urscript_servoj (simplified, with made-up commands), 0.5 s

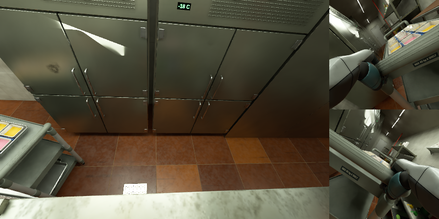R joints 19 9 -10 108 -7 -52 19, 744 -172 33, 49 -1 -87, 87 -4 49, 0, tips 16 55 148, 30 59 153, 6 79 150. L joints 31 16 -20 101 -3 -63 25, 782 158 39, 36 6 -93, -93 0 -36, 0, tips 21 -52 150, 30 -63 154, 5 -54 150. Torso joints 558. Base. Camera 2651 -560 1108, 4 66 -75, 99 5 9
right: servoj([0.3400, 0.1521, -0.1822, 1.8782, -0.1238, -0.9025, 0.3285])
right: rq_move(255)
right: set_thumb([0.016, 0.055, 0.148])
right: set_index([0.030, 0.059, 0.153])
right: set_middle([0.006, 0.079, 0.150])
left: servoj([0.5327, 0.2707, -0.3542, 1.7647, -0.0579, -1.0960, 0.4287])
left: rq_move(255)
left: set_thumb([0.021, -0.052, 0.150])
left: set_index([0.030, -0.063, 0.154])
left: set_middle([0.005, -0.054, 0.150])
set_torso([0.558])
set_base([0.000, 0.000, 0.0000])

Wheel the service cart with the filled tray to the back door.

right: servoj([0.3671, 0.1694, -0.1995, 1.8591, -0.0824, -0.9335, 0.3043])
right: set_thumb([0.027, 0.088, 0.133])
right: set_index([0.028, 0.033, 0.140])
right: set_middle([0.006, 0.080, 0.150])
left: servoj([0.4960, 0.2838, -0.3382, 1.7955, -0.0504, -1.0658, 0.4417])
left: set_thumb([0.027, -0.084, 0.133])
left: set_index([0.029, -0.035, 0.140])
left: set_middle([0.007, -0.050, 0.147])
set_torso([0.560])
set_base([0.072, -0.018, 0.0114])
